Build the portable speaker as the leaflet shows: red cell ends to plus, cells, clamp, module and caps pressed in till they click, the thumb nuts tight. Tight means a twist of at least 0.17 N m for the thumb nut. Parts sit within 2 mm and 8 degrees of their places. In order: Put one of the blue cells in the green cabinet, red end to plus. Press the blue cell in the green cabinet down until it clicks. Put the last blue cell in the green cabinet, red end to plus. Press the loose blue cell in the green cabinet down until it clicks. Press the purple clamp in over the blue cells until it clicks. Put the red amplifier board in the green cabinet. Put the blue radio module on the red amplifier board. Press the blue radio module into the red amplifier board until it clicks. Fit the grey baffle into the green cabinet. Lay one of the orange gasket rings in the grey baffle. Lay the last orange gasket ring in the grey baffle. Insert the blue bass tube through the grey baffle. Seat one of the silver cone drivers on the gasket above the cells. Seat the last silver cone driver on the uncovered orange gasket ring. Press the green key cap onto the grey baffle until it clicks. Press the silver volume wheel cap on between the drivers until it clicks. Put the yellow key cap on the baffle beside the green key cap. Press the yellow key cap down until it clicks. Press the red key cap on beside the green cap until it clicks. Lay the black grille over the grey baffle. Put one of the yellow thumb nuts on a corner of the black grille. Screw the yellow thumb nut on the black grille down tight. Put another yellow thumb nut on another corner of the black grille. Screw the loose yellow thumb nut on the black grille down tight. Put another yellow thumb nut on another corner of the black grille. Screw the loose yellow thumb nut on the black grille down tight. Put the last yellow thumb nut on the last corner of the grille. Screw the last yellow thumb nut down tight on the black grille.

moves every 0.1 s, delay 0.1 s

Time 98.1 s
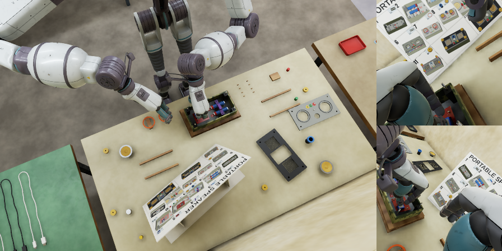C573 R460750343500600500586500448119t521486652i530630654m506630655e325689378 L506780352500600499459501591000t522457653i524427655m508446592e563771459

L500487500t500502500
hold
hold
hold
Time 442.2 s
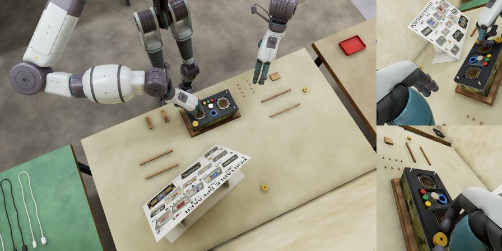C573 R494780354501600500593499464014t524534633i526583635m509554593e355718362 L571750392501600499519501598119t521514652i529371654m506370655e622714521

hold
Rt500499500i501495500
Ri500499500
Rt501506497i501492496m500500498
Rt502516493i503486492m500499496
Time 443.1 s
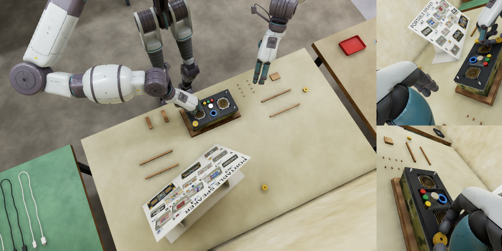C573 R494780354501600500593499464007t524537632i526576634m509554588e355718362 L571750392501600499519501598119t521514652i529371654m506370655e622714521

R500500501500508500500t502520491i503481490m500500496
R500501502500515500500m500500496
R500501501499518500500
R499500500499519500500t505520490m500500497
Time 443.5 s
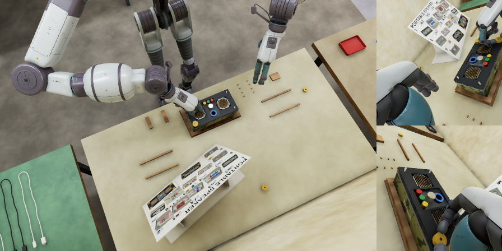C573 R494780354501600500588499453006t522538633i529576635m509554583e355721363 L571750392501600499519500598119t521514652i529371654m506370655e622714521

R499500500500519500500e508515504
R499501499500519500500m500501498
R500501500500519500500
R500500500500519501500t507520490m500502498
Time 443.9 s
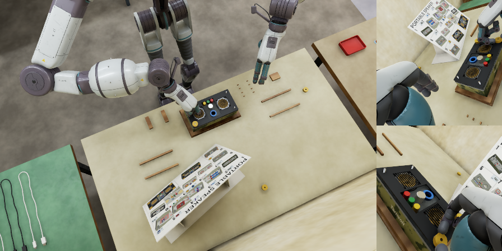C573 R493780354501600500570499428007t521538633i528576635m509555580e359730367 L571750392501600499519501598119t521514652i529371654m506370655e622714521

R500500500500519501500
R500500500499519501500
R500500500499519500500
R500500500500518500500e518516503
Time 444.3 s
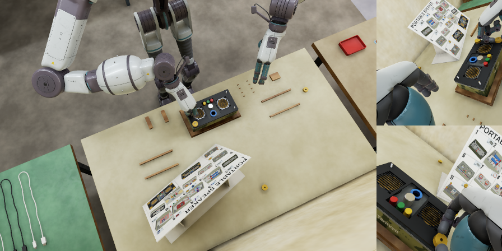C573 R493780354501600499547499412007t520538633i528576635m509556578e366738369 L571750392501600499519501598119t521514652i529371654m506370655e622714521

R500500500500513501500
R500500500500509501500
R500500500500507501500t509520490
R500500500500507500500
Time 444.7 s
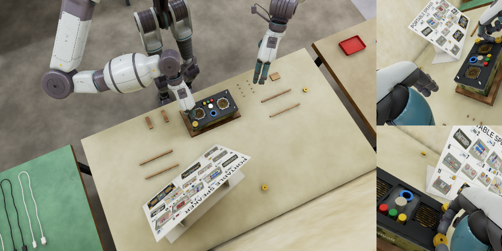C573 R493780354501600499532499405007t520538633i528576636m509556578e370741370 L571750392501600499519501598119t521514652i529371654m506370655e622714521

R500500500500507500500
R500500500500507500500
R500500500500507501500
R500500500500507501500
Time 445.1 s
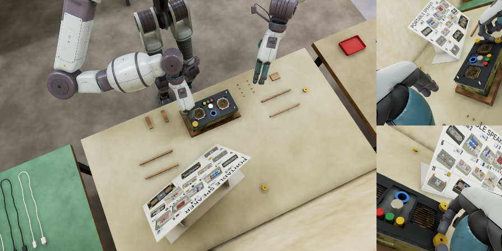C573 R493780354501600499523499403007t521538633i528576636m509556578e373744371 L571750392501600499519501598119t521514652i529371654m506370655e622714521

R500500500500507500500
R500500500500507500500
R500500500500499500500
Rt510520490
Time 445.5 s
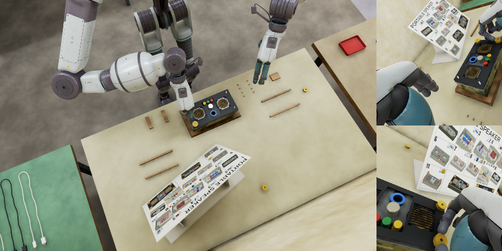C573 R493780355501600500515500401007t521538633i528576636m509556578e375746372 L571750392501600499519501598119t521514652i529371654m506370655e622714521

hold
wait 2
Rt507515493i501486492
Rt503505498i500495498
Rt500499500i501500500
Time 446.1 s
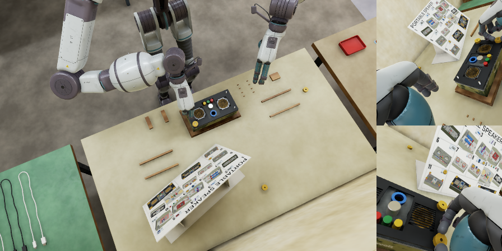C573 R493780355501600500518500402007t522538633i528576636m509556578e375746372 L571750392501600499519501598119t521514652i529371654m506370655e622714521

Ri500501500
Rt500499500
Rt500499500i499501500
R500500500t500496500i500503500
Rt501494501i499507500m500499504
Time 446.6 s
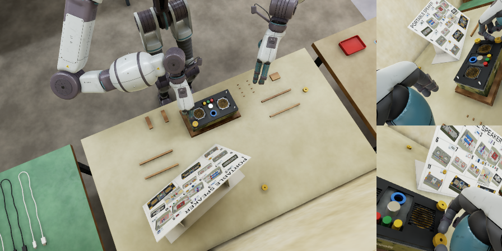C573 R493780354501600500517500402010t521536633i528578636m509556578e375746372 L570750392501600499519501598119t521514652i529371654m506370655e622714521

Rt502496500i499505499m500498509
Rt502500500i498502499m500498509
Rm500499509
Rt501502500
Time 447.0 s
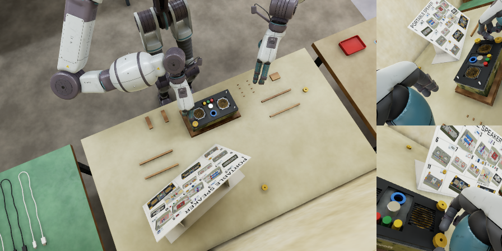C573 R493780354501600500517500402016t523532633i526583635m509554587e375746372 L571750392501600499519501598119t521514652i529371654m506370655e622714521

Rm500501504
R500499500
hold
hold
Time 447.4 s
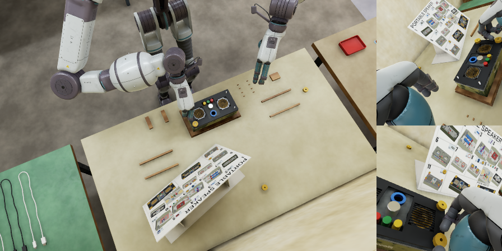C573 R493779354501600500517500402015t524533633i526583635m509554592e375746372 L571750392501600499519501598119t521514652i529371654m506370655e622714521

hold
Lm500501500
Li498500500m500518500
Li495500499m500550485
Li493500499m502566457
Lm503552443
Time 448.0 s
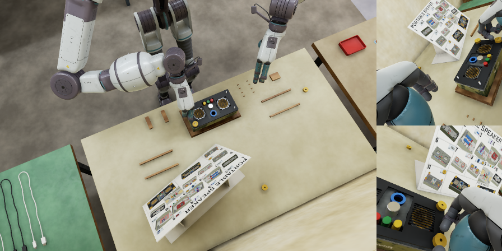C573 R493779354501600500517500402015t524534633i526583635m509555592e375746372 L571750392501600499519501598104t521514652i526372654m505408646e622714521

Lm503523457
hold
Lm500501494
hold
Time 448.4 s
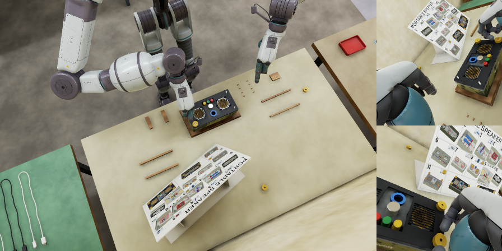C573 R493779354501600500517500402015t524534633i526583635m509555592e375746372 L571750392501600499519501598084t521514652i522375654m509445595e622714521

hold
R496496499500498500500 L501503489500499500500t500494501i499501500
R491492497500495500500 L502507477t500491502i499505501
R485488494500491500500 L502510469500498500500t500489501i499507500
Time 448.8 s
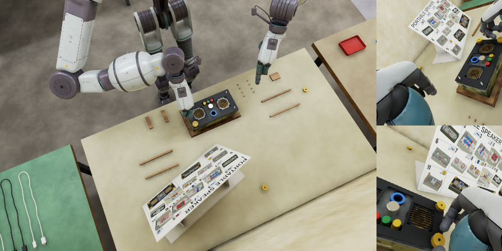C573 R491778354500600499521499402015t524534633i526583635m509555592e372744371 L571752388501600499518501598076t521509653i522380655m508445593e621719516

R480484493500487500500 L502510466t500489500i500507499
R477481493500485500500 L502510466500498500500t500489500i500506499
R476480493501483500500 L502510466500497500500t500490500i500506499
R476480493501482500500e456452498 L502510466499497499500t500490500i500508500
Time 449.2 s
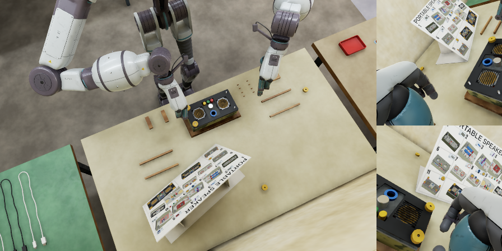C573 R484771351500600499538499408015t524534633i526583635m509555592e361734370 L573756375500600500515500599060t521497653i521387655m508445593e618727506

R477480493501481500500 L503510466499497499500t500490496i500510496
R477480492501481499500 L503511466499497500500t501489489i501511490
R477481493501482499500 L503511466500497500500t502490484i502510485
R476479493501482499500 L502510466500497499500t502493485i503508485
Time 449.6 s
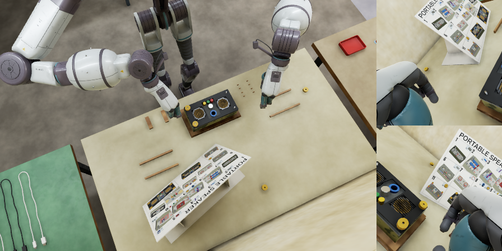C573 R474763348499600499562500422015t524534633i526583635m509555592e344715370 L574760360500600500511500599038t522482646i522402647m508445593e614736492

R476479493501482499500 L503510466499497499500t501494491i502508491
R477481492501484500500 L502511466499497500500t501492496i502509496
R479483493501486500500 L503511466499496500500t500491498i501509499
R483486494501490499500 L503510466499496499500t500492499
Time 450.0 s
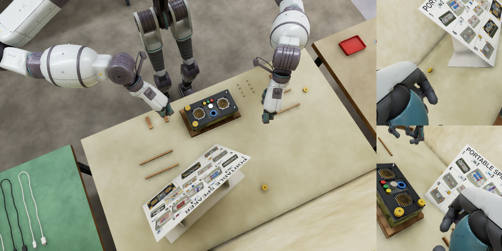C573 R464754345499600499580500440015t524534633i526583635m509555592e331695374 L576765345500600500507500600023t524473634i525413635m508445593e609741478

R487489495501493499500 L503510466499497499500t500501499i500504498m500500499
R493493497 L503510466499497500500i500501500m500501500
L503511466499496500500t501500500m500500501
L503511466499496499500t500497500i500499501m500500501
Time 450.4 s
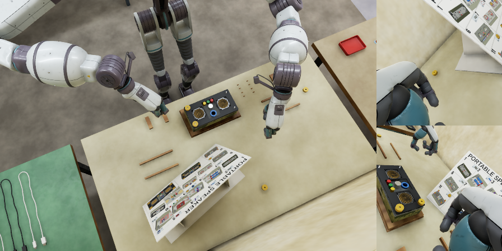C573 R460750343500600499585500447015t524534633i526583635m509555592e325686378 L577770329500600500501500600018t524471633i526418635m508446593e602744463

L503510466499497499500t500496500
L503510466499497500500t500495498i501505498m500500498
L503510466499497499500t500499500i499500500m500500499
L503511466499497499500i500499501
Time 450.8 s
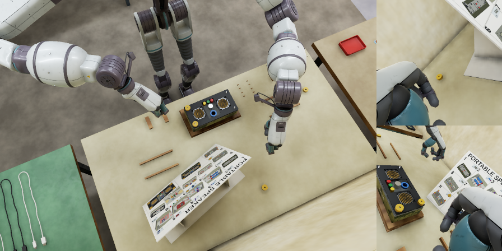C573 R460750343499600499585500447015t524534633i526583635m509555592e325686377 L579774316500600500497500600013t524466632i526420634m508446592e598745453

L503510466499497500500t500501501m500500501
L503510466499496500500i500499500
L503511467499496499500
L503511466499497499500
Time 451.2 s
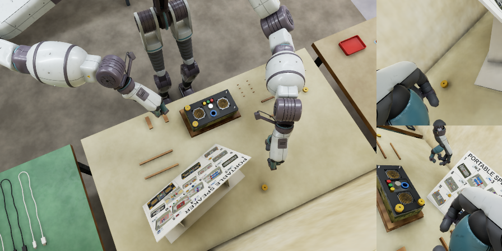C573 R460750343499600499585500447015t524534633i526583635m509555592e325686378 L581779299500600500491500600014t524466633i526417635m508446593e590743437

L503511466499497500500
L504510466499497500500
L504511466499497499500
L504510466
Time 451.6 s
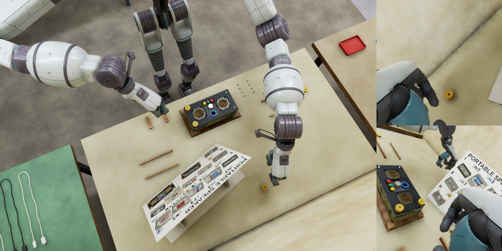C573 R460750343499600499585500447015t524534633i526583635m509555592e325686377 L582783284500600501487499599014t524466633i526417635m508446593e583739423

L503510467499498499500
L503508473499498499500
L502507480498498500500
L502504490
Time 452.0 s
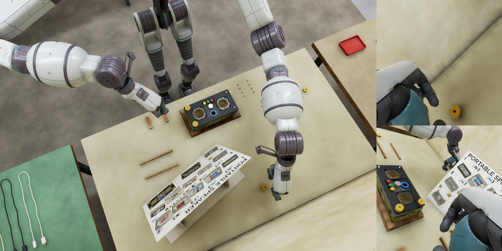C573 R460750343500600499585500447015t524534633i526583635m509555592e325686378 L583787273500600501485499599014t524466633i526417635m508446593e577735414

hold
L501499500499500499500
hold
L499501500
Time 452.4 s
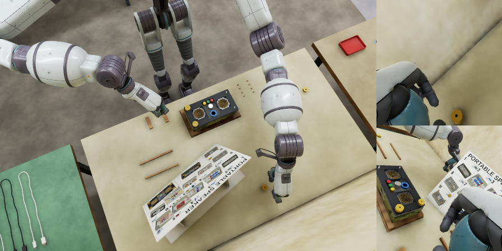C573 R460750343500600499585500447015t524534633i526583635m509555592e325686378 L584787272500600499485501599014t524466633i526417635m508446593e576734412

L495505499
L490509498
L489513498
L491516499
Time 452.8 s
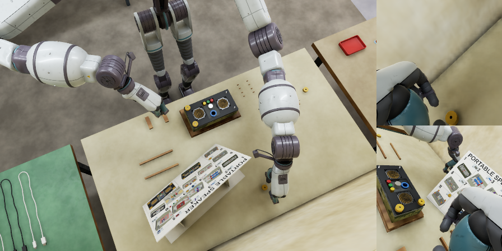C573 R460750343500600499585500447015t524534633i526583635m509555592e325686378 L581791271500600499485501599014t524466633i526417635m508446593e573735411

L495518500
L498517500
L500512500
L500507500
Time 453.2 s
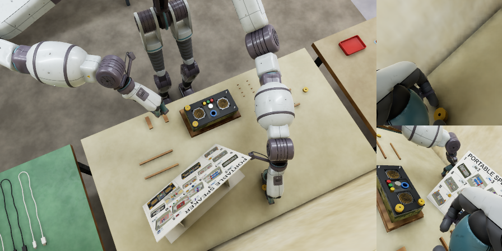C573 R460750343500600499585500447015t524534633i526583635m509555592e325686378 L579797271500600499485501599014t524466633i526417635m508446593e571736411

hold
L500501501
hold
hold
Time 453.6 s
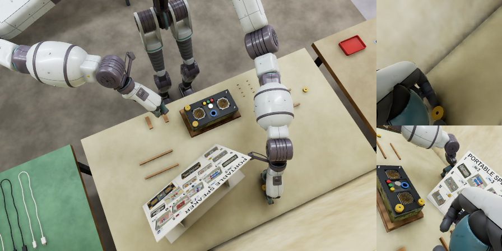C573 R460750343500600499585500447015t524534633i526583635m509555592e325686378 L579798271500600499485501599014t524466633i526417635m508446593e571737411

Lt500498500i500502500
Lt500495500i500505500
hold
Li501505500
Lt500502500i500501500
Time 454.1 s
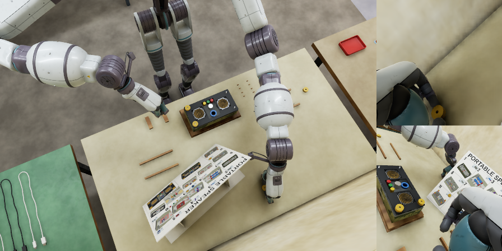C573 R460750343500600499585500447015t524534633i526583635m509555592e325686378 L579798271500600499485501599009t524463633i526421635m508446593e571737411

Lt500500499i500502499m500500497
Li500502498m500501496
Lt501496499i501503499m500500496
Lm500500496
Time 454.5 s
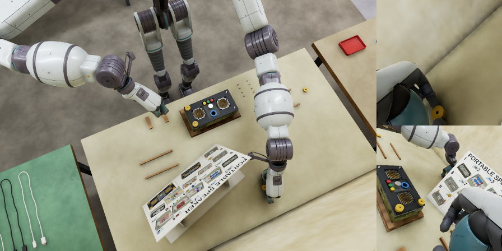C573 R460750343500600499585500447015t524534633i526583635m509555592e325686378 L579798271500600499485501599009t524464633i526422635m508446590e571737411

Lm500500496
Lt500497499i500503499m500500496
L500499500i500504499m500500496
L502494502m500500496
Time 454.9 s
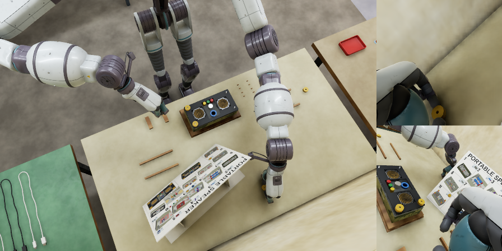C573 R460750343500600499585500447015t524534633i526583635m509555592e325686378 L579798271500600499485501599008t524463633i526422635m509446584e571737411

L505489504m500499497
L514488511
L521490519e522502518
L525492524
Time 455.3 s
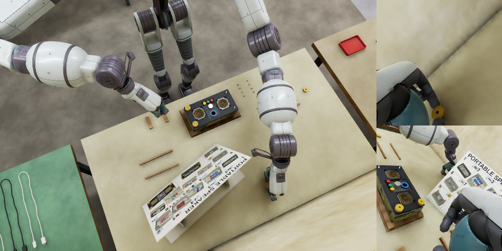C573 R460750343500600500585500447015t524534633i526583635m509555592e325686378 L585793276501600499485501599009t524463633i526423636m509445581e577737416

L521491526
L512493530501499501500
L503491531501497501500
L494490532501495500500
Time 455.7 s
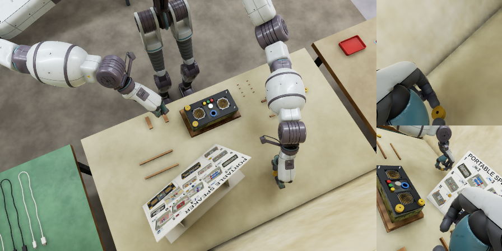C573 R460750343500600500585500447015t524534633i526583635m509555592e325686378 L590790286500600499483501599009t524463633i526423636m509445581e584740425

L488490531500494500500
L485491530500493500500
L483491530501492500500
L482491529501491500500
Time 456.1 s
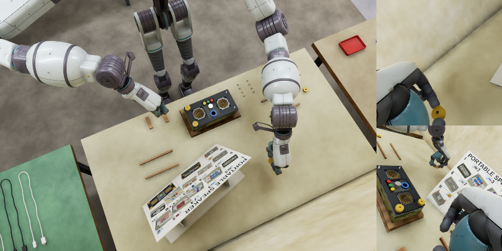C573 R460750343500600499585500447015t524534633i526583635m509555592e325686378 L585786300501600498474502597009t524463633i526423636m509445581e587747438

L482491529501491501500
L482491529501490501500
L482491529501490500500
L482492529501490500500e498509514
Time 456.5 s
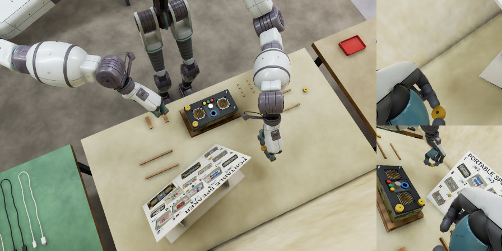C573 R460750343500600499585500447015t524534633i526583635m509555592e325686378 L577782312500600498461502592009t524463633i526423636m509445581e586753448

L483492529501490500500
L482491529501490500500
R500500500 L481490528501490500500
L481491529501490500500
